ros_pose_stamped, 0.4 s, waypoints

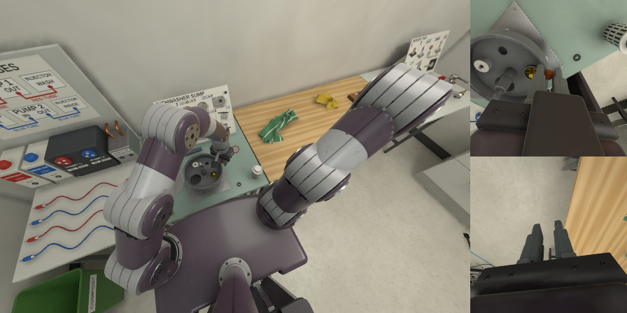R 149 -502 1085, 0 1 -100, 95 31 0, 22. L 368 -104 1010, 0 -1 -100, -73 -68 1, 16. Base. Camera 4 -27 1689, 47 -18 -86, -36 -93 0
right_pose: {position: {x: 0.1486, y: -0.5024, z: 1.0852}, orientation: {x: -0.588, y: -0.809, z: -0.002, w: 0.002}}
right_gripper: {position: 0.0218}
left_pose: {position: {x: 0.3676, y: -0.1043, z: 1.0105}, orientation: {x: 0.917, y: -0.398, z: 0.000, w: 0.004}}
left_gripper: {position: 0.0164}
base: {forward: 0.0000, left: 0.0000, turn_left: 0.000}

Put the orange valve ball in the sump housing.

right_pose: {position: {x: 0.1484, y: -0.5025, z: 1.0853}, orientation: {x: -0.588, y: -0.809, z: -0.001, w: 0.002}}
left_pose: {position: {x: 0.4271, y: -0.0365, z: 1.0050}, orientation: {x: 0.972, y: -0.236, z: 0.003, w: -0.001}}
left_gripper: {position: 0.0003}
base: {forward: 0.0000, left: -0.0002, turn_left: 0.000}
